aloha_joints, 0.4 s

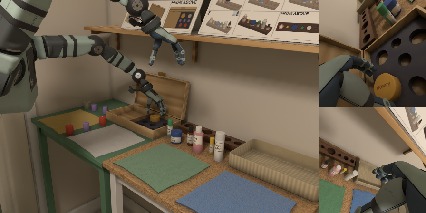R joints 152 13 42 95 46 -21 -10, 555 -108 1177, 0 0 -100, 100 0 0, 81, tips 13 -10 103, 18 89 104, 3 90 105, -11 90 102. L joints 96 18 -20 46 -51 -14 -28, 632 308 849, 1 -1 -100, -76 65 -1, 63, tips 13 1 105, 20 -74 106, 5 -74 106, -8 -35 50. Torso joints 755. Base. Camera 280 -1015 1339, 26 91 -32, 96 -27 1
[1.671, 0.311, -0.345, 0.806, -0.885, -0.252, -0.483, 0.78, 0.013, 0.001, 0.105, 0.020, -0.074, 0.106, 0.005, -0.074, 0.106, -0.008, -0.035, 0.050, 2.651, 0.228, 0.733, 1.661, 0.811, -0.359, -0.179, 1.00, 0.013, -0.010, 0.103, 0.018, 0.089, 0.104, 0.003, 0.090, 0.105, -0.011, 0.090, 0.102, 0.755, 0.000, 0.000, 0.000]

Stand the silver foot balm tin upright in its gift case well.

[1.888, 0.293, -0.516, 1.252, -0.861, -0.035, -0.525, 0.72, 0.013, -0.004, 0.105, 0.020, -0.074, 0.106, 0.005, -0.074, 0.106, -0.008, -0.034, 0.055, 2.651, 0.227, 0.734, 1.659, 0.811, -0.361, -0.180, 1.00, 0.013, -0.010, 0.103, 0.018, 0.089, 0.104, 0.003, 0.090, 0.105, -0.011, 0.090, 0.102, 0.755, 0.000, 0.000, 0.000]
